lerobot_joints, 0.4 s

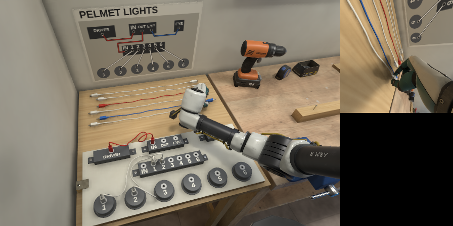R joints 10 29 72 -26 -76 35, 376 -602 24, -44 -47 -76, 69 -73 4, 1, tips 14 35 124, 16 58 125, 6 44 69, -10 40 61, -21 40 55. Torso joints 455. Base. Camera 248 58 677, 27 -61 -74, -90 -44 4
{"j1.pos": 9.9, "j2.pos": 29.3, "j3.pos": 71.8, "j4.pos": -25.9, "j5.pos": -76.0, "j6.pos": 35.0, "grip.pos": 1, "thumb_x.pos": 14.1, "thumb_y.pos": 35.0, "thumb_z.pos": 124.2, "index_x.pos": 15.8, "index_y.pos": 57.9, "index_z.pos": 125.4, "middle_x.pos": 6.3, "middle_y.pos": 44.1, "middle_z.pos": 69.3, "ring_x.pos": -9.8, "ring_y.pos": 40.2, "ring_z.pos": 60.7, "little_x.pos": -21.2, "little_y.pos": 39.7, "little_z.pos": 55.0, "t1.pos": 455.3, "forward.pos": 0.0, "left.pos": 0.0, "turn_left.pos": 0.0}

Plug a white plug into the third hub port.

{"j1.pos": -3.7, "j2.pos": 41.3, "j3.pos": 97.5, "j4.pos": -8.0, "j5.pos": -92.4, "j6.pos": 34.0, "grip.pos": 1, "thumb_x.pos": 15.1, "thumb_y.pos": 43.2, "thumb_z.pos": 122.2, "index_x.pos": 17.0, "index_y.pos": 51.0, "index_z.pos": 123.4, "middle_x.pos": 6.3, "middle_y.pos": 44.2, "middle_z.pos": 65.8, "ring_x.pos": -9.8, "ring_y.pos": 41.2, "ring_z.pos": 59.5, "little_x.pos": -21.2, "little_y.pos": 40.8, "little_z.pos": 53.8, "t1.pos": 455.4, "forward.pos": 0.2, "left.pos": -0.1, "turn_left.pos": 0.0}
